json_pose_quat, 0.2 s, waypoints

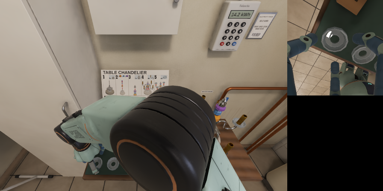R 280 433 53, -1 -1 -100, 0 -100 1, 67, tips 0 -41 146, 36 21 146, -36 20 147. Base. Head 0 41. Camera 60 210 636, 75 0 -66, 0 -100 0
{"arm": {"position": [0.280, 0.433, 0.053], "rotation": [0.004, 1.000, -0.002, -0.003], "gripper": 0.067, "thumb": [0.000, -0.041, 0.146], "index": [0.036, 0.021, 0.146], "middle": [-0.036, 0.020, 0.147]}, "base": [0.000, 0.000, 0.000], "head": [0.000, 0.716]}

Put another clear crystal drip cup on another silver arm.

{"arm": {"position": [0.279, 0.435, 0.050], "rotation": [0.001, 1.000, -0.003, -0.001], "thumb": [0.000, -0.042, 0.146], "index": [0.035, 0.020, 0.146], "middle": [-0.036, 0.021, 0.147]}}
